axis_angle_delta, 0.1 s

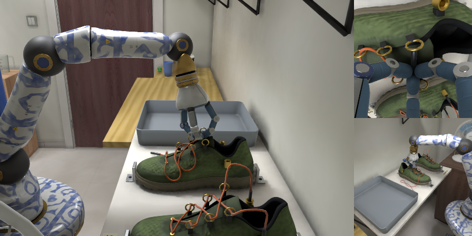R 587 103 1211, 29 -16 -94, 79 -51 33, 4, tips 0 -10 133, 9 6 133, -8 5 133. Base. Camera 642 -643 1567, -15 92 -37, 99 17 1

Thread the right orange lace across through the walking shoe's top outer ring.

position: 0.1 0.6 0.1; rotation: 0.00 -0.02 1.00 0.3; gripper: 0.1; thumb: 0.0 0.1 -0.1; index: -0.1 -0.2 -0.1; middle: 0.0 0.0 0.0
base: 0.0 0.0 0.0
